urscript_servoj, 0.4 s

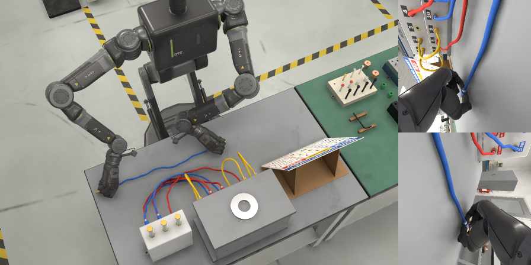R joints 76 76 -124 108 1 -66 69, 373 -538 2, -1 -71 -71, 100 -2 0, 4, tips 18 33 105, 18 60 107, 7 44 72, -10 40 64, -21 39 57. L joints 68 -8 -113 81 38 -115 86, 382 12 2, -5 71 -71, -100 -8 0, 4, tips 18 -33 106, 18 -59 107, 7 -43 72, -10 -40 64, -21 -39 58. Torso joints 339. Base. Camera 1174 -445 1745, -44 20 -87, 42 91 -1
servoj([1.3326, 1.3322, -2.1724, 1.8922, 0.0128, -1.1434, 1.1957]) # right
rq_move(245) # right
set_thumb([0.018, 0.033, 0.105]) # right
set_index([0.018, 0.060, 0.107]) # right
set_middle([0.007, 0.044, 0.072]) # right
set_ring([-0.010, 0.040, 0.064]) # right
set_little([-0.021, 0.039, 0.057]) # right
servoj([1.1911, -0.1431, -1.9809, 1.4191, 0.6699, -2.0070, 1.5004]) # left
rq_move(245) # left
set_thumb([0.018, -0.033, 0.106]) # left
set_index([0.018, -0.059, 0.107]) # left
set_middle([0.007, -0.043, 0.072]) # left
set_ring([-0.010, -0.040, 0.064]) # left
set_little([-0.021, -0.039, 0.058]) # left
set_torso([0.339])
set_base([0.000, 0.000, 0.0000])

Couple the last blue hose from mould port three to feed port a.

servoj([1.3426, 1.3402, -2.1697, 1.8997, 0.0227, -1.1401, 1.1742]) # right
rq_move(255) # right
set_thumb([0.018, 0.038, 0.104]) # right
set_index([0.019, 0.053, 0.105]) # right
set_middle([0.007, 0.044, 0.067]) # right
set_ring([-0.010, 0.040, 0.059]) # right
set_little([-0.021, 0.040, 0.054]) # right
servoj([1.2002, -0.1374, -1.9776, 1.4348, 0.6750, -2.0078, 1.4932]) # left
rq_move(255) # left
set_thumb([0.018, -0.037, 0.104]) # left
set_index([0.019, -0.054, 0.105]) # left
set_middle([0.007, -0.043, 0.068]) # left
set_ring([-0.010, -0.040, 0.060]) # left
set_little([-0.021, -0.040, 0.055]) # left
set_base([0.000, 0.000, -0.0002])
